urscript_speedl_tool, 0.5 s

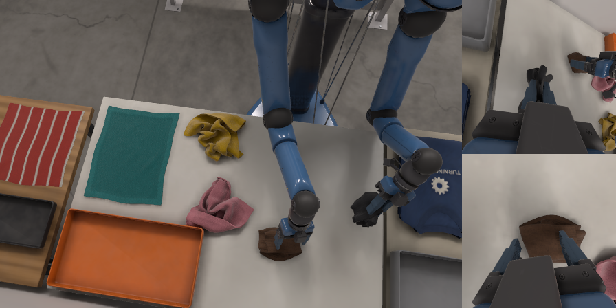R 181 1158 79, -7 92 -40, -98 -15 -16, 80. L 437 1075 168, -42 76 -49, -91 -35 23, 14. Base. Camera 2039, -1 95 32, 100 1 0

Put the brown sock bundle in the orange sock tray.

speedl(in_tool([-0.011, -0.004, 0.024, 0.00, 0.00, 0.00]), a=5) # right
rq_move(38) # right
speedl(in_tool([0.000, 0.000, 0.000, 0.00, 0.00, 0.00]), a=5) # left
rq_move(228) # left
set_base([0.000, 0.000, 0.000])
